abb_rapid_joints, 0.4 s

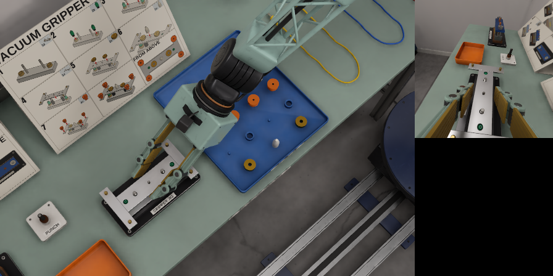R joints 31 50 100 118 25 37, 965 -420 83, 73 -1 -68, -1 -100 0, 53. Torso joints 145. Base. Camera 1113 -64 1301, -24 -27 -93, -75 66 0
MoveAbsJ [31.2,50.1,99.5,118.2,25.0,37.4], vmax, fine, tool0;
g_MoveTo 53.1;
Set_torso [145.1];
Set_base [0.0,0.0,0.0];

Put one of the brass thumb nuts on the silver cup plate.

MoveAbsJ [31.2,49.3,99.6,117.0,24.6,38.7], vmax, fine, tool0;
g_MoveTo 53.4;
Set_base [0.1,-0.1,0.0];
